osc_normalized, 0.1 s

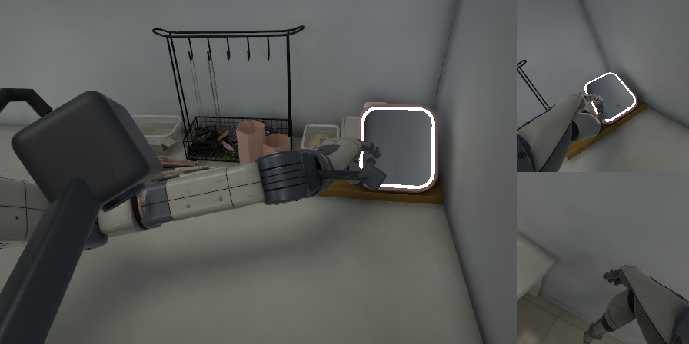R 436 75 257, 0 0 -100, 100 0 0, 96, tips 15 -12 123, 21 106 124, 4 106 125, -13 107 122, -28 104 102. L 454 608 73, 39 32 -86, -18 -90 -41, 0, tips 33 -77 96, 29 -110 122, 5 -40 65, -10 -37 58, -22 -37 54. Camera 408 93 474, -20 78 -59, 98 19 -7

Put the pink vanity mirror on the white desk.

[0.000, 0.000, 0.000, 0.000, 0.000, 0.000, -1.00, 0.000, 0.000, 0.000, 0.000, 0.000, 0.000, 0.000, 0.000, 0.000, 0.000, 0.000, 0.000, 0.000, 0.000, 0.000, 0.000, 0.000, 0.000, 0.000, 0.000, 0.000, 0.35, -0.038, 0.171, 0.051, -0.008, 0.007, 0.007, 0.000, -0.131, 0.148, 0.000, 0.000, 0.006, 0.000, 0.000, 0.000]
